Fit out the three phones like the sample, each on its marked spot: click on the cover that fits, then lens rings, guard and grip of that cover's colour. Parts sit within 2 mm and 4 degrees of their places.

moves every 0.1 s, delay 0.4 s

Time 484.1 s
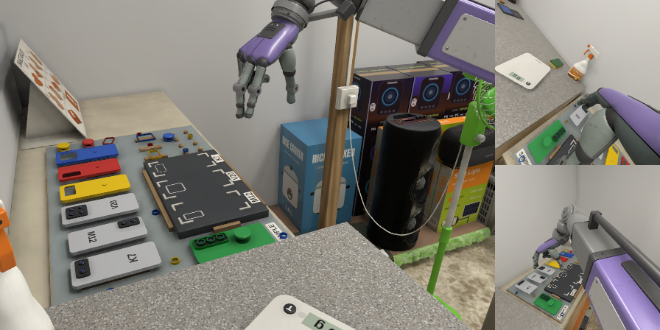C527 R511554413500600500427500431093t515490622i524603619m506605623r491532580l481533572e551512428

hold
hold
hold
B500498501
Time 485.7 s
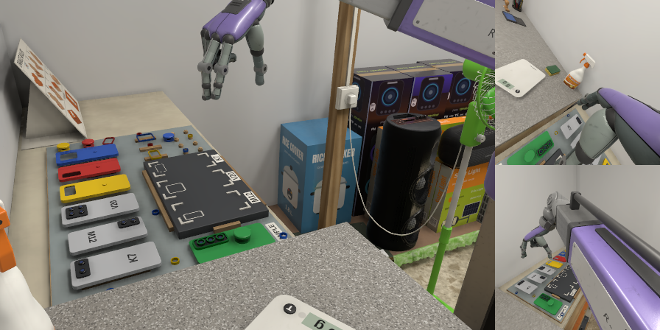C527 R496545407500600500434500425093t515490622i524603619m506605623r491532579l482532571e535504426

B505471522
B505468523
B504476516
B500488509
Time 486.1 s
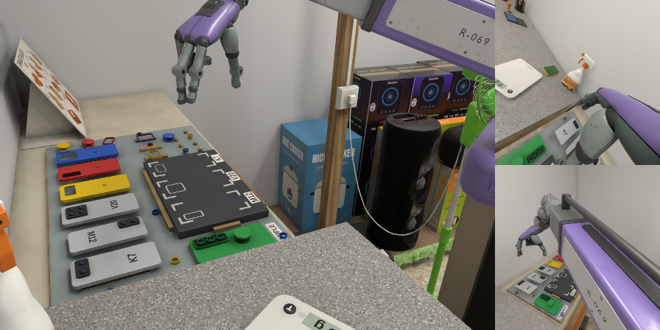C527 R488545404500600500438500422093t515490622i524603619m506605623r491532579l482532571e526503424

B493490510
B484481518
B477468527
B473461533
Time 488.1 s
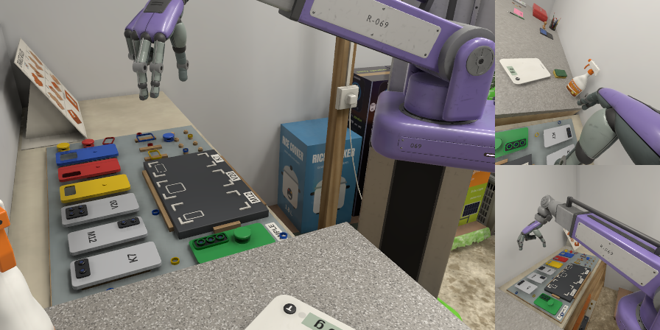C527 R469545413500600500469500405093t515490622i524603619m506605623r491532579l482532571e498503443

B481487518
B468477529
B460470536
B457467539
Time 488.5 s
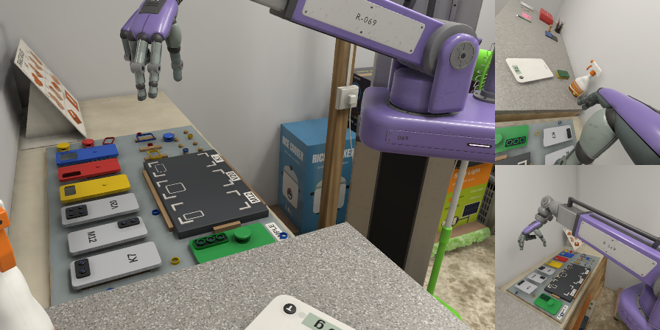C527 R467546412500600500473500404093t515490622i524603619m506605623r491532579l482532571e494504445

B459469538
B466474533
B476483523
B489492511
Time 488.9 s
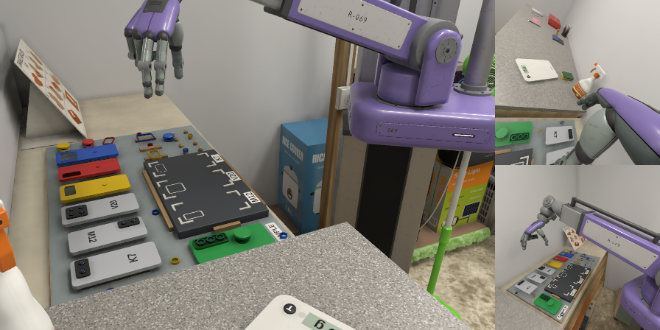C527 R468546416500600500482500402093t515490622i524603619m506605623r491532579l482532571e492503451

hold
hold
hold
hold
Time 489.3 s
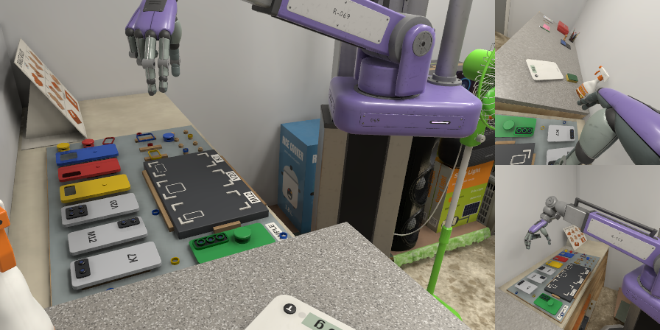C527 R467546420500600500490500400093t515490622i524603619m506605623r491532579l482532571e489504457

hold
hold
hold
R496502495500497500500t500503500i500498501m500497500
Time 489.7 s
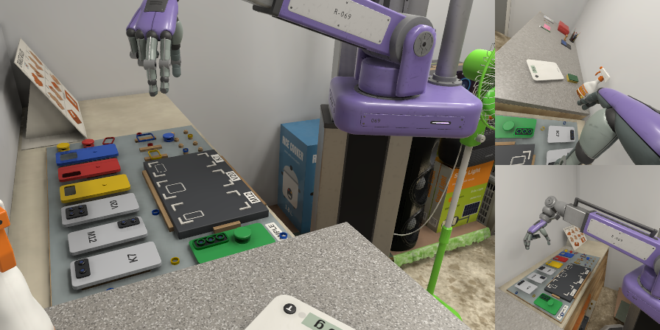C527 R468546419500600500490500400093t515490622i524603619m506605623r491532579l482532571e489504457

R491507490500494501500t500505500i500496501m500495500
R486519485500492501500t500505500m500495500
R484530483500491500500t500505500m500495500
R483540482500491500500
R483546483499492500500i500497501
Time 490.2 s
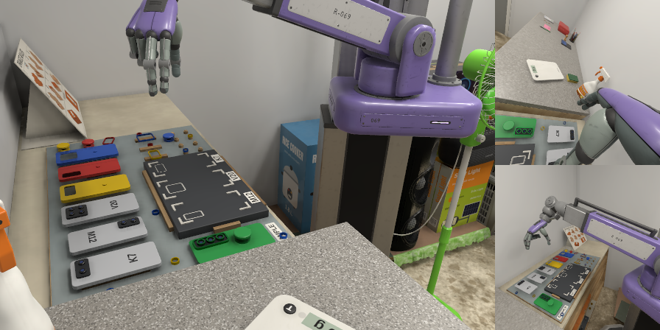C527 R467546419500600500492500400093t515491622i524603619m506604623r491532579l482532571e488504456

R485549484499492500500
R486550485500491500500i500498501
R486550485500490501500
R486550485500490501500
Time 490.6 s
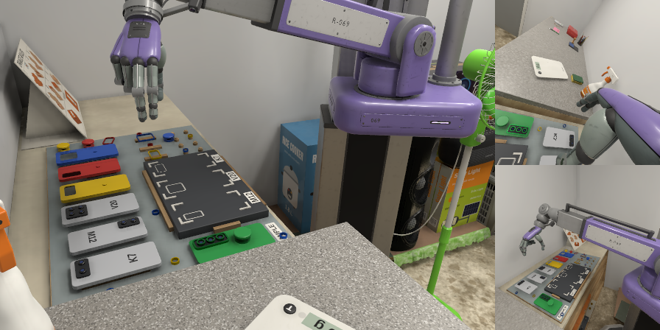C527 R461557413500600501504501400086t515497622i524599620m506598623r491532579l482532571e479512450

R486549485500490501500
R485549484500491500500
R484547483500490500500
R482546482500489500500
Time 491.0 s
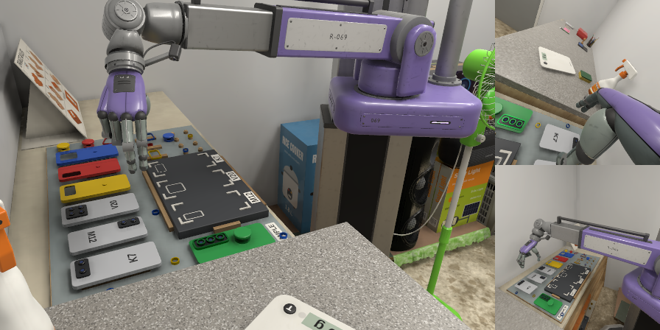C527 R455577406500600500516500401084t515498622i524597621m506598623r491532579l482532571e469529444

R483541483500490501500
R486534485499492501500
R492526491499495501500
R497518496
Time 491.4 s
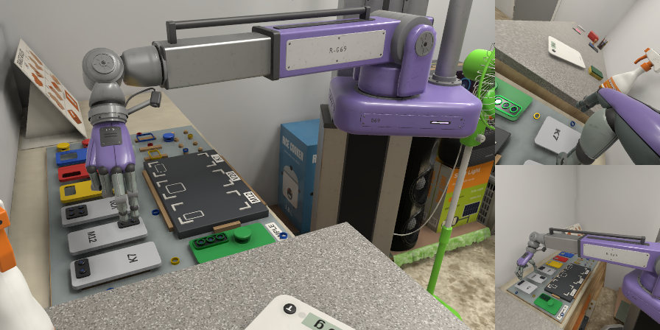C527 R449597400500600500530500404084t515498622i524597621m506598623r491532579l482532571e459546436

R500508500
R501502500500500500500
hold
hold
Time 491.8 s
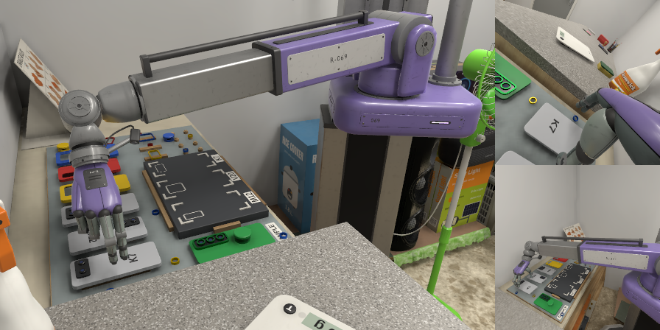C527 R443612394500600500541500409084t515498622i524597621m506598623r491532579l482532571e450559429

hold
hold
R502498501
hold
R501498500
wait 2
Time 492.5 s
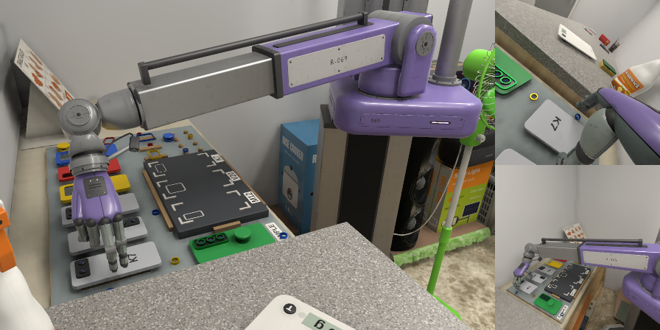C527 R442615394500600500541500409084t515498622i524597621m506598623r491532579l482532571e450561429

hold
R501505500
R501511500
R501515500
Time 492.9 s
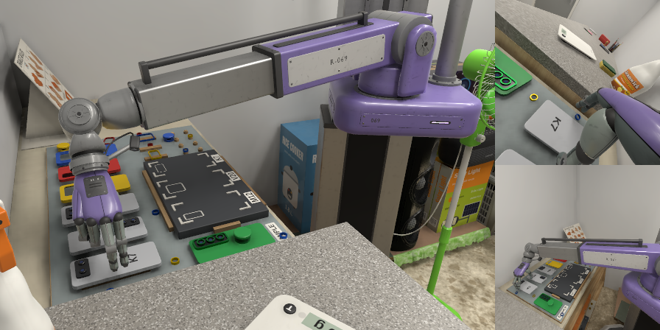C527 R443614394500600500541500409084t515498622i524597621m506598623r491532579l482532571e450561429

R500515500
R500512500
R500508500
R501505501
R501504501
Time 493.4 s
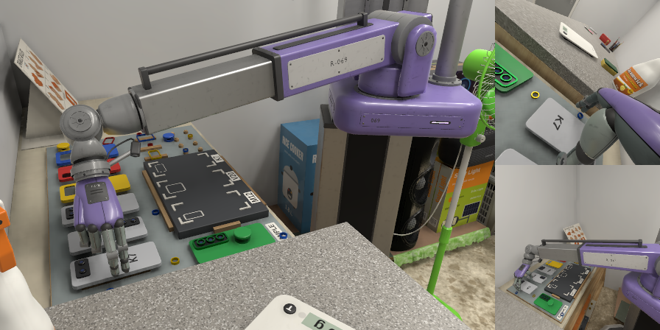C527 R443618394500600500541500409084t515498622i524597621m506598623r491532579l482532571e450564429

hold
hold
hold
Rt500503500i500497501m500497500
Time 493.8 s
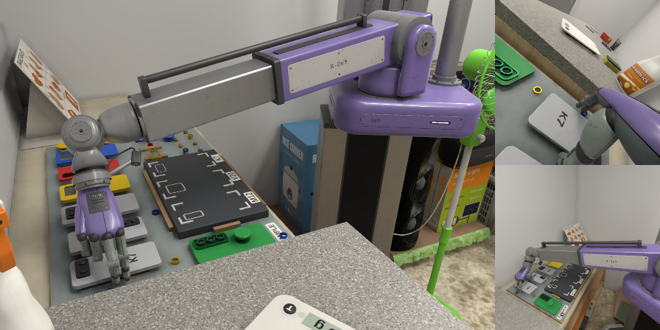C527 R442622394500600500541500409084t515498622i524597621m506598623r491532579l482532571e450568429

Rt500507500i500493501m500493500
Rt500510500i500491502m500490500
R501499500t500511500i500490501m500489500
Rt500502500i500495501m500499500r500499498l500500499
Rt500509500i499492501m500498500r500499496l501499497
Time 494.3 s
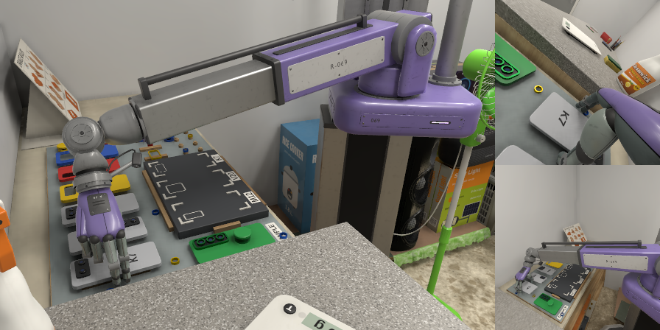C527 R443623394500600500541500409081t515499622i524595622m506596623r491532579l482532571e450569429

Rt501517499i499490500m500495499r500499496l502499496
Rt501518499r500499496l502499496
R501498500t501520498i499487500m500492499r500499496l502499496
R501497500i499486500m500491499r500499496l501499496
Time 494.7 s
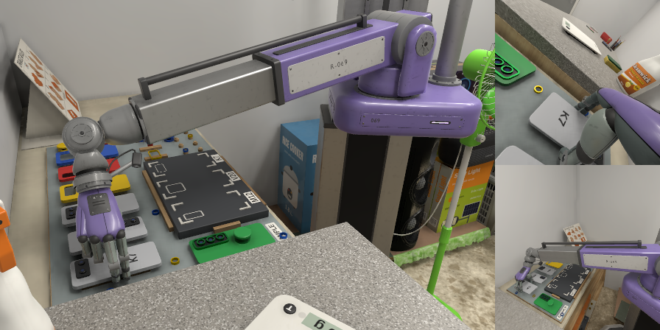C527 R443623394500600500541500409070t515504622i524588623m506589623r491531578l482532570e450569429

R501493500r500499496l501499496
R501488501r500499496l501500496
R502483507i499487500r500499496
R503480518t502519498r500499496l500500498
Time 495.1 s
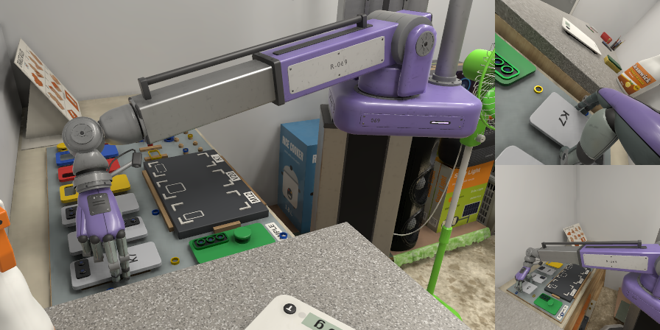C527 R443623394500600500541500409067t515506622i524588623m506588623r492530573l483531564e450568429

R506482532r500499496l500500498
R508489546
R510496556r500500496l500501499
R510498558
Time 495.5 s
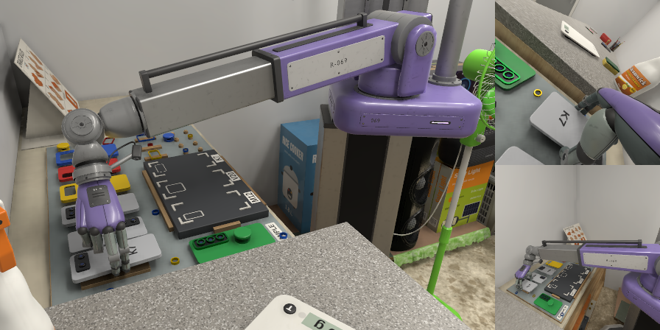C527 R443619395500600500541500409067t515506622i524587623m506588623r492529569l484530560e450565430

R510499558
R510499558
R510499558
R510499558501499500500
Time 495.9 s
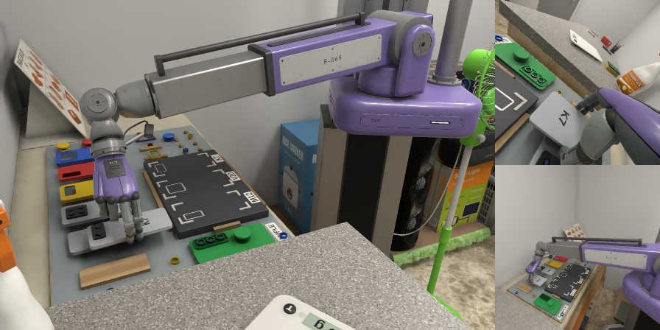C527 R446615414500600499541499409067t515506622i524587623m506588623r492528566l483531557e454561445

R510499559
R510499559
R510499558
R510499557
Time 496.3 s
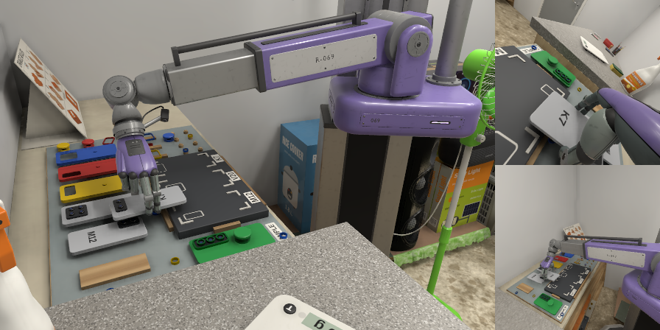C527 R450615437500600499541499409067t515506622i524587623m506588623r492528565l483531557e459561465

R510499558
R510499559
R509500555
R509500550
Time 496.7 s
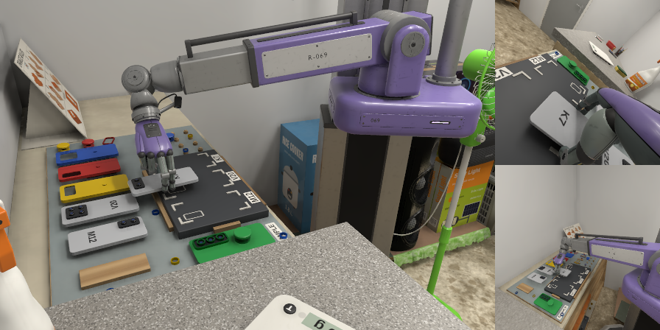C527 R454615460500600499541499409067t515506622i524587623m506588623r492528565l483531557e463561484

R507502538
R504507522
R501508509
hold
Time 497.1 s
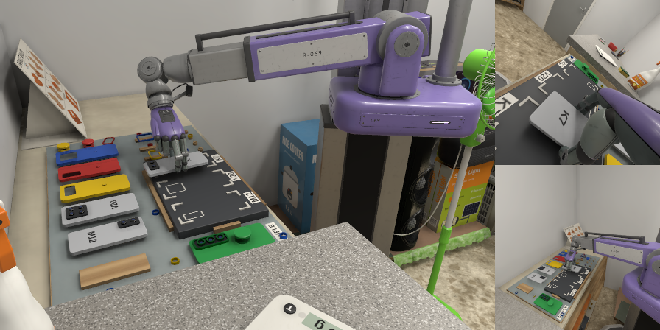C527 R458615483500600499541499409067t516506622i524587623m506588623r492528565l483531557e467561504

hold
R501499499
hold
hold
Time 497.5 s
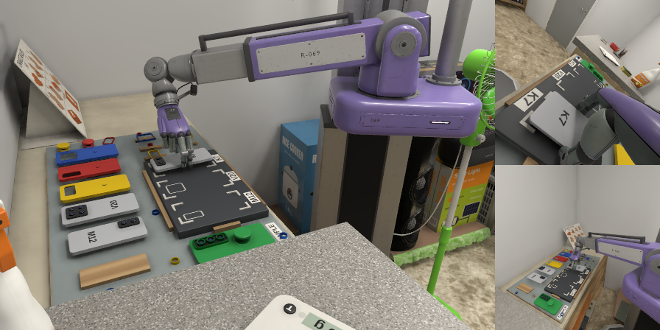C527 R459617491500600499542499409067t516506622i524587623m506588623r492528565l483531557e469563512

hold
R500499499
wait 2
R501499499
hold
Rt500519498i500487500m500492500r500501498l501500500
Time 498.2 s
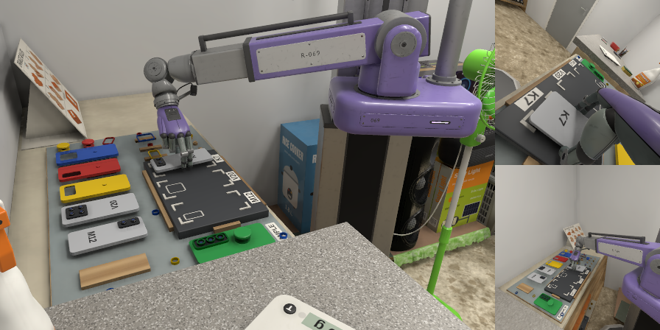C527 R459618491500600500542500409067t516506622i524587623m506588623r492528565l483531557e469563512

hold
R501500499500500502500
R502501499499500503500
R502502499
R502502499499501502500
R501502499
R501502499
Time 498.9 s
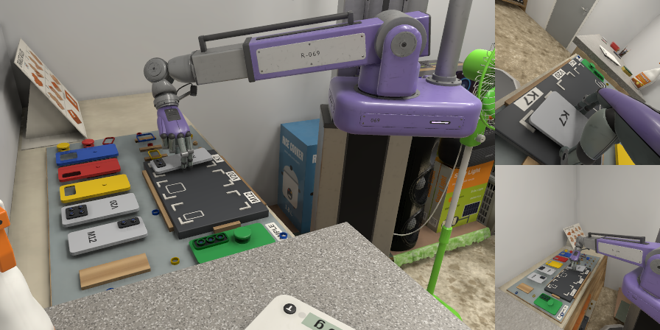C527 R459618491499600500542500409067t515506622i525587622m507588623r492529564l483531556e469563512

hold
hold
Rt502519498i498487500m499492499
hold
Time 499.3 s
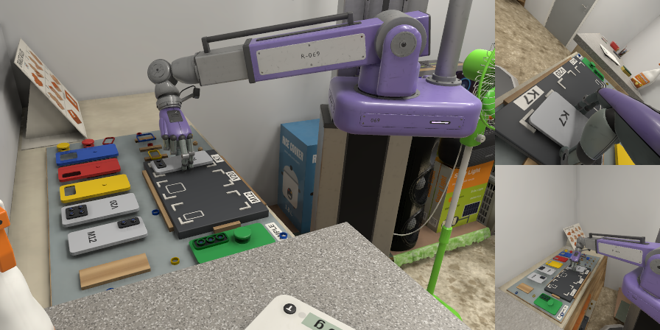C527 R459619490496600498541500409067t515506622i525587622m507588623r492529564l483531556e471564512

hold
R501501500t501510500i500494501m500496500r500500499
Rt499500500i501500500m501500500r500500499
Rt500499500i501500500m500501500r499500500
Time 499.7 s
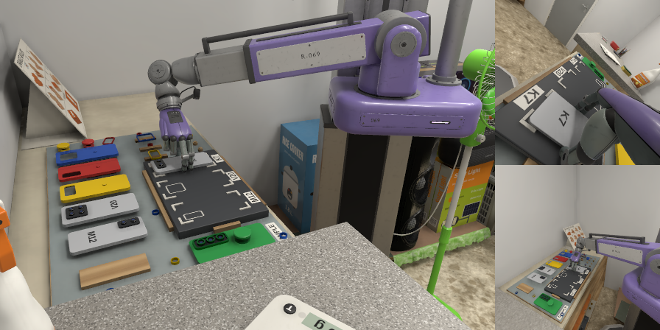C527 R459619490496600499541500409067t515506622i524587622m506588623r492529564l483531556e471564512

R500499499t500499500i500500499r499500500
R500491499500500498500t500499500i499500500m500501500r500500499
R498482497t500499500i500501500r500500499
R490480486501500498500t500495500i500504500m500505500r500500501l500500501
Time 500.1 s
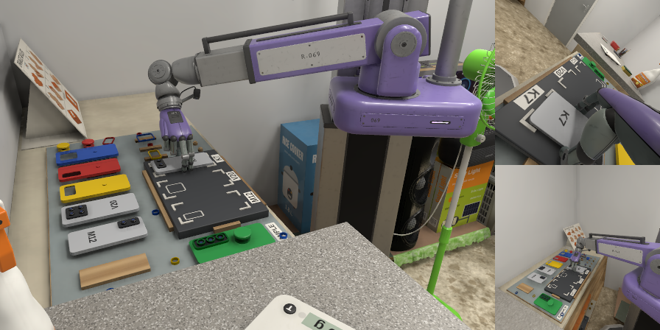C527 R459620490496600499541501409068t515505622i524589623m506589623r493529564l483531556e471564512

R480484473501500498500t500492500i500509499m500508500r500500503l500500502
R471491461501500498500t500493500m500508500r499502509l500500508
R467495456t500497500m500504500l500499508
R466499453r499501506l499501509
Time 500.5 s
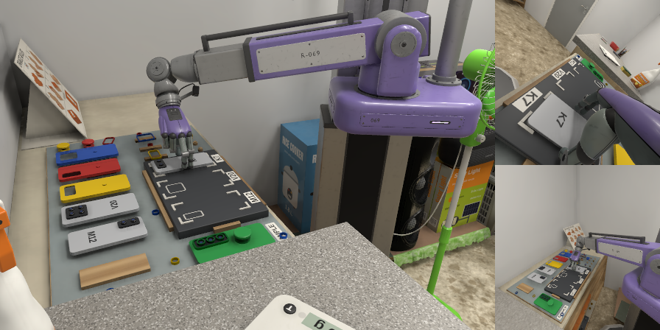C527 R459616490498600499541500409071t515504622i524589622m506590623r492529565l483531556e470562512

R465500452r500501504
R465500452r500501503l500502504
R465499452r500501502
R465499453l500501502
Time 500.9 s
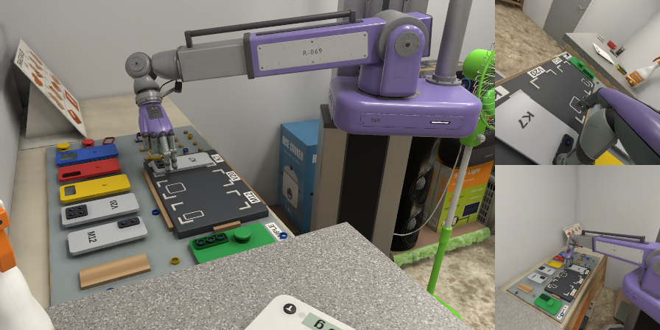C527 R449612477500600501541500409087t515496622i524598621m506598623r492530572l483531563e459558500

R466500454r500500501
R470504458
R475509465l500500501
R485513479
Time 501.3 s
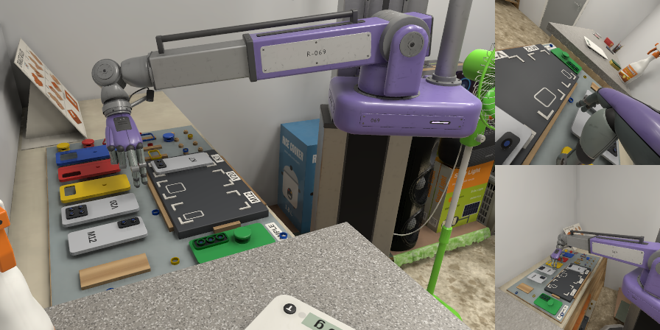C527 R435612458500600501541500409087t514496622i524598621m506598623r491531577l482532569e444559484

R495514492
R500510500
R501504501
hold
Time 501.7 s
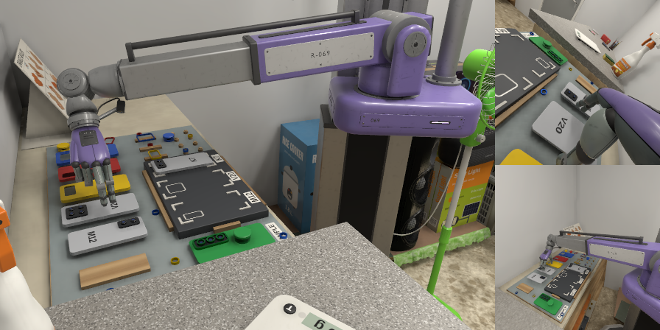C527 R422614441500600501541501409087t514496622i524598621m506598623r491532578l482532570e432561469

hold
hold
hold
hold
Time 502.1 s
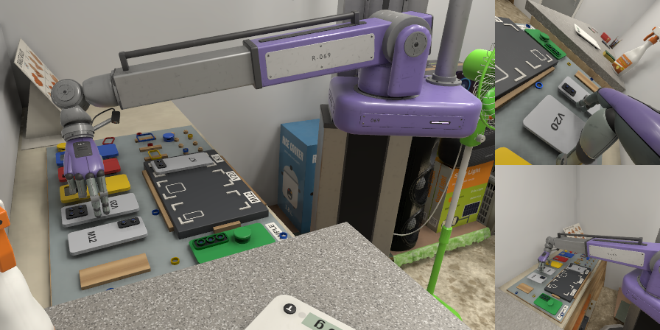C527 R420618439500600500541500409087t514496622i524598621m506598623r491532578l482532570e430564468

R501498501
hold
R501499500
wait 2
R502504500
R502509500
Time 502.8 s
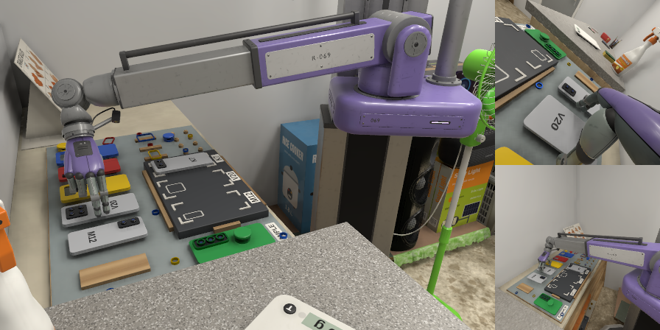C527 R420618439500600500541500409087t514496622i524598621m506598623r491532578l482532570e430564468

R502511500
R501508500
R501506500
R501504500
hold
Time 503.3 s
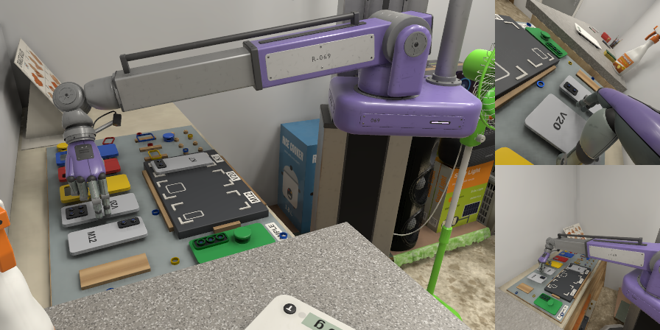C527 R421621439500600500541500409087t514496622i524598621m506598623r491532578l482532570e431566468

hold
hold
Rt501502500i500497501m500497500
Rt501506500i500494502m500494500
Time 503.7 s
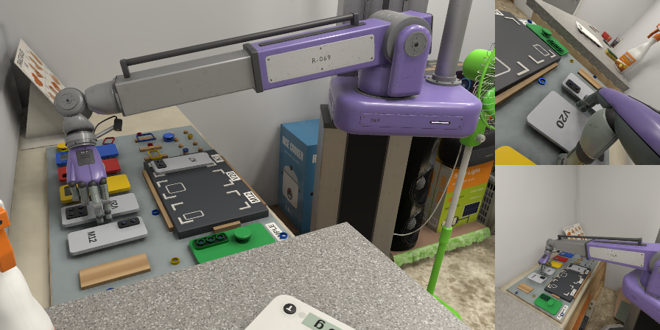C527 R421623439500600500541500409087t514496622i524598621m506598623r491532578l482532570e431568468

Rt500509500i500491502m500491500
Rt500510500i500490502m500490500
Rt500506500i500495501m500495500
Rt500501500i499499500m500499500
Rt500509500i499497500m500497499r500499497l501500498
Rt501517500i499493501m500493500r500499496l502499496
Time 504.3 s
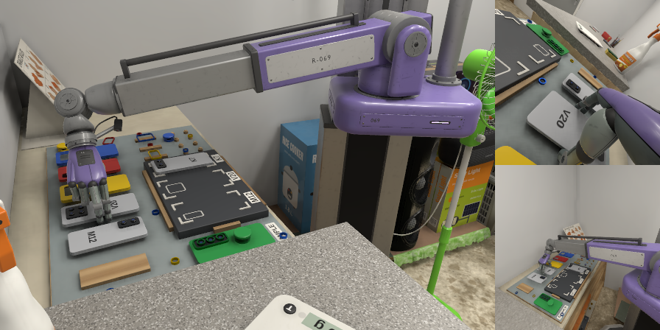C527 R421623439500600500541500409073t515503622i524591623m506591623r491532578l482532570e431569468

R501498499t501519499i500491501m500492499r500499496
R501497499t501520499i500488501m500489499r500499496l502499496
R501494500r500499496l501499496
R501489500500499500500i499489501r500499496l501499496
R505484502r500499496l501499496
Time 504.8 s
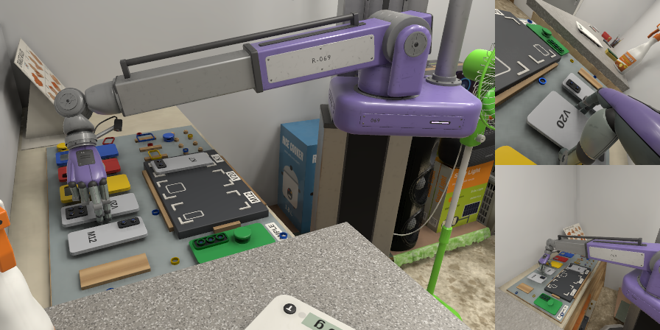C527 R421623439500600500541500409071t515504622i524590623m506590623r491531576l482532568e431569468

R513480506t501521498r500499496l501500497
R525481512r500499496l500500497
R537488519t501520498r500499496
R546495523r500500496l500501498
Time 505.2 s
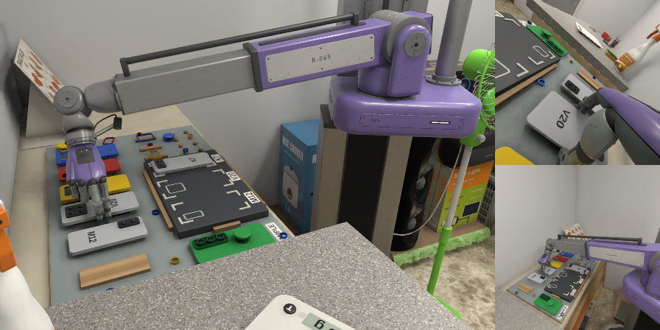C527 R421621439500600500541500409070t515504622i524589623m507589623r492530572l483530563e431567468

R549498524
R550499524
R549499525r500500497
R549499525
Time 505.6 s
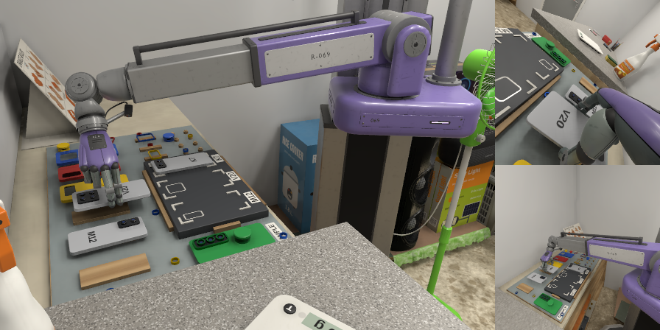C527 R429615444500600500542500409070t515504622i524589623m507589623r492528568l483530559e439561472

R548498524
R546499523
R541500520
R530503514
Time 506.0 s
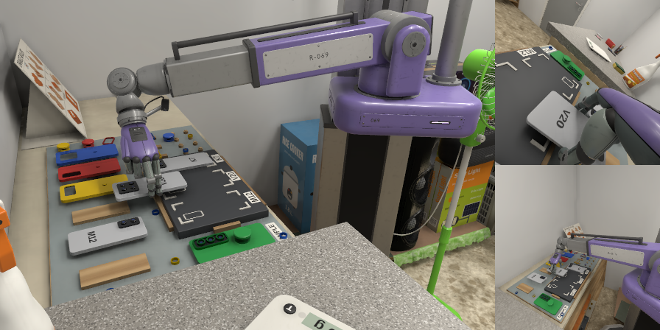C527 R449615454499600500542500409070t515504622i524589623m507589623r492529565l483531557e459561481

R517506508
R507507503
hold
hold
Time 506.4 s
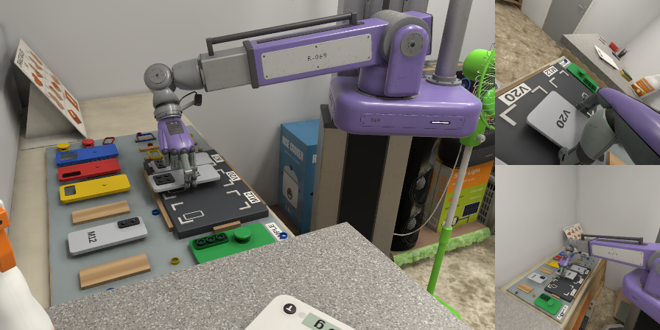C527 R467615463499600500542500409070t515504622i524589623m507589623r492529565l483531557e477561489

R500499499
hold
hold
hold
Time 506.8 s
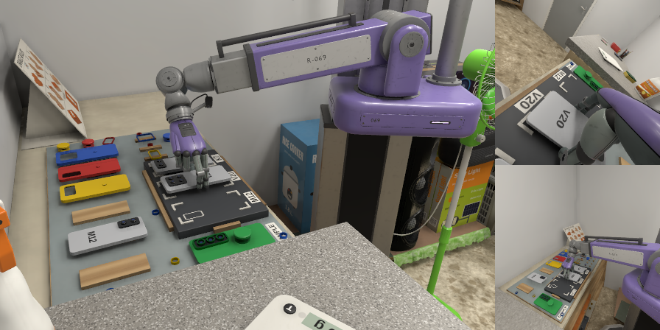C527 R471618465500600500542500409070t515504622i524589623m507589623r492528565l483531557e481563491

hold
R500500499
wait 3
R500501500
R499503501500501500500
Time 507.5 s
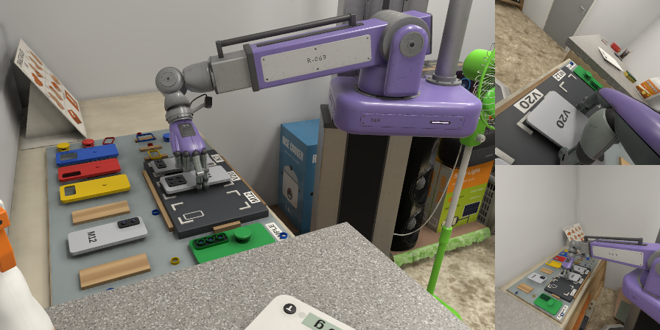C527 R471618465500600500542500409070t515504622i524589623m507589623r492529565l483531557e481563490

R499504501
R500503500
hold
hold
R500501499t500515500i500492501m499492500
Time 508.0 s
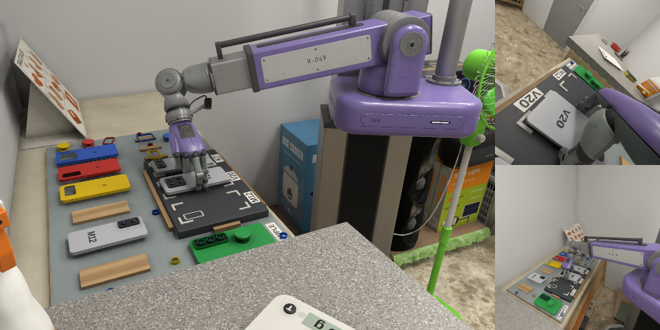C527 R471619465500600500541500409070t515504622i524589623m507589623r492529565l483531557e481564491

Rt500505500i500497500m500497500r500500499
Rt500499500i500501500m500501500r500500501
R500499500r499500500
R500491500t500499500m500501500r500500499
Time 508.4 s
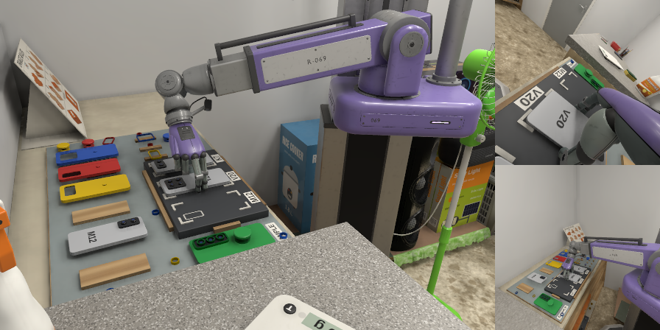C527 R471620465500600500541500409070t515504622i524589623m507589623r492529565l483531557e481564491

R499483498t500499500i500501500r500500499
R491480487t500497500i500503500m500503500r500500501l500500501
R481483475t500496500i500505499m500505500r500501505l500500506
R472490463r500501505l500500505
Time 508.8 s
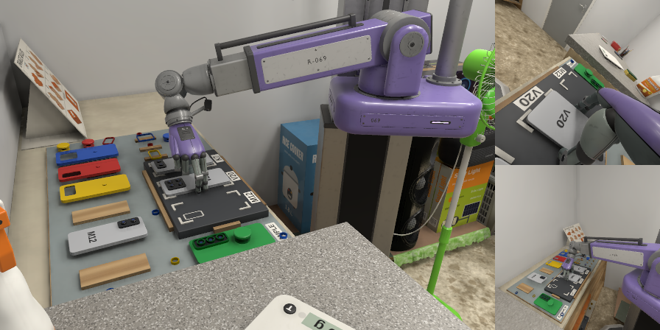C527 R471620465500600501541501409073t516503622i524591623m507591623r492528565l483531557e481564490

R467496457500499500500l499501509
R465499454r499501503l500500504
R465500454r499501503
R465500454t500501500r499501503l500501502
